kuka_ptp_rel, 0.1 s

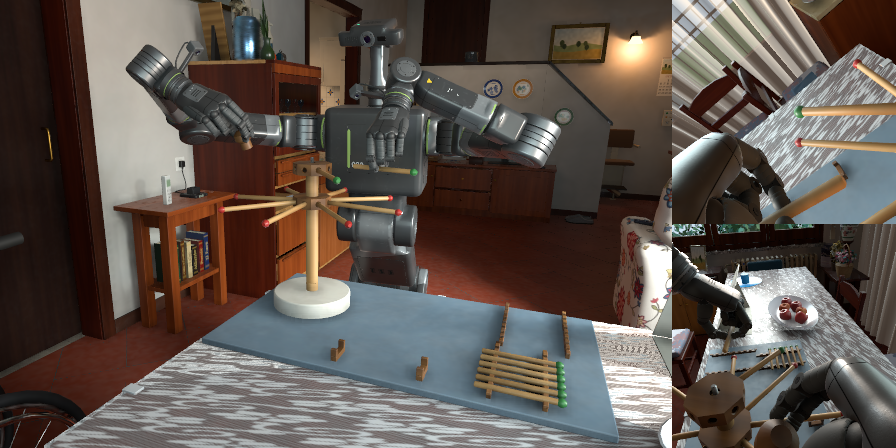R joints 99 44 -68 64 136 -94 -13, 490 -201 409, -51 39 -76, 53 84 8, 30, tips 16 25 125, 24 70 125, 6 69 126, -10 43 56, -22 42 51. L joints 95 34 -63 118 65 -103 68, 450 91 336, 3 1 -100, -99 12 -3, 0, tips 18 -36 106, 19 -56 108, 7 -45 63, -10 -43 56, -22 -41 51. Torso joints 270. Base. Camera 1423 279 476, -93 -27 -24, -28 96 1

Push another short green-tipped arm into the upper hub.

R: PTP_REL {A1 0.05, A2 -0.06, A3 -0.01, A4 -0.08, A5 -0.01, A6 -0.03, A7 0.02}
R: GRIP(15.0)
L: PTP_REL {A1 0.71, A2 -1.19, A3 -2.13, A4 0.19, A5 -0.54, A6 0.83, A7 2.26}
L: GRIP(0.3)
